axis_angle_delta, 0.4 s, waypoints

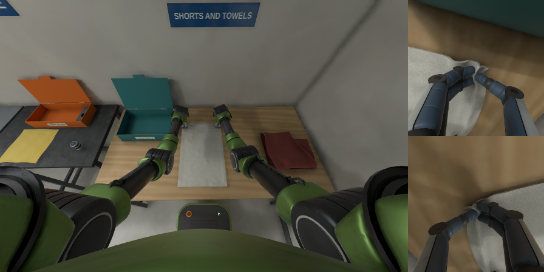R 718 -106 18, -2 0 -100, -99 12 2, 0, tips 0 -6 140, 12 9 144, -12 9 144. L 716 145 18, -2 -1 -100, 99 16 -2, 0, tips 0 7 141, 12 -10 144, -12 -10 144. Base. Head 0 58. Camera 105 0 853, 53 0 -85, 0 -100 0

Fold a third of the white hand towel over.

right position: -0.5 0.0 0.0; thumb: 0.0 1.8 -0.9; index: 0.0 -1.7 -0.7; middle: 0.0 -1.7 -0.7
left position: -0.5 -0.1 0.0; thumb: 0.0 -1.9 -1.0; index: 0.0 1.7 -0.7; middle: 0.0 1.8 -0.8
